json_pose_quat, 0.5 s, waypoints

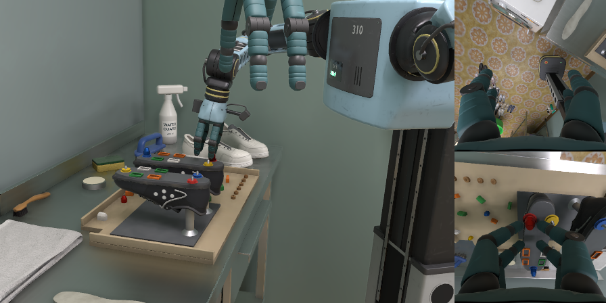R 355 -260 1080, 16 -6 -99, 38 92 0, 20, tips 18 -18 131, 19 18 131, -19 18 131, -19 -18 131. L 430 388 1361, 0 0 -100, 0 -100 0, 112, tips 19 66 131, 19 -66 131, -19 -66 131, -19 66 131. Base. Camera 574 853 1413, -23 -93 -28, -97 23 3
{"right": {"position": [0.355, -0.260, 1.080], "rotation": [0.083, 0.194, 0.977, -0.016], "gripper": 0.020, "thumb": [0.018, -0.018, 0.131], "index": [0.019, 0.018, 0.131], "middle": [-0.019, 0.018, 0.131], "ring": [-0.019, -0.018, 0.131]}, "left": {"position": [0.430, 0.388, 1.361], "rotation": [0.000, 1.000, 0.001, -0.001], "gripper": 0.112, "thumb": [0.019, 0.066, 0.131], "index": [0.019, -0.066, 0.131], "middle": [-0.019, -0.066, 0.131], "ring": [-0.019, 0.066, 0.131]}, "base": [0.000, 0.000, 0.000]}

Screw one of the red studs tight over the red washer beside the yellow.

{"right": {"position": [0.358, -0.253, 1.080], "rotation": [0.091, -0.009, 0.996, 0.001], "thumb": [0.019, -0.018, 0.131], "middle": [-0.019, 0.017, 0.130], "ring": [-0.019, -0.017, 0.130]}}
